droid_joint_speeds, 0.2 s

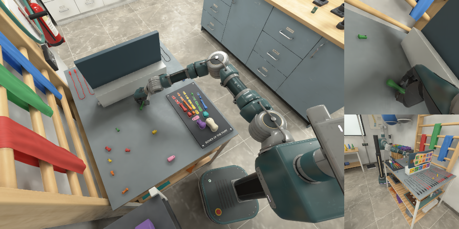R joints 85 82 -107 78 71 -35 36, 526 -575 816, 1 0 -100, 90 -43 0, 10, tips 15 29 124, 15 65 125, 7 43 74, -10 40 66, -21 39 60. Torso joints 640. Base. Camera 427 19 1692, -7 -48 -88, -98 18 -2

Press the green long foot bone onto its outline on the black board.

[-0.02, 0.00, -0.01, 0.00, 0.00, 0.02, 0.01, 0.96, 0.000, 0.010, 0.000, 0.000, -0.010, 0.000, 0.000, 0.000, 0.000, 0.000, 0.000, 0.000, 0.000, 0.000, 0.000, 0.000, 0.000, 0.000, 0.00]
